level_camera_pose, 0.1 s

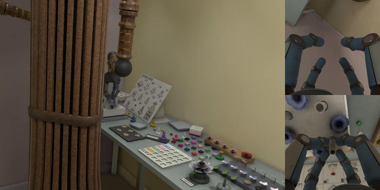R -176 580 2083, 0 100 1, 39 -1 92, 28, tips 0 -23 179, 23 0 179, 0 24 179, -24 0 179. L -658 387 2127, 0 100 0, 49 0 -87, 60, tips 0 40 179, 40 0 179, 0 -40 178, -39 0 179. Base. Camera 709, 3 25 97, 99 -10 0
R456645771500600501539499592028t500500500i500500500m500500500r500500500 L335597782500600500549500413060t500500500i500500500m500500500r500500500 B500500500

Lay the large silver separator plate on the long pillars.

R456643771500600501539499592028t500500499 L335597782500600500549500413061m500499500r499500500
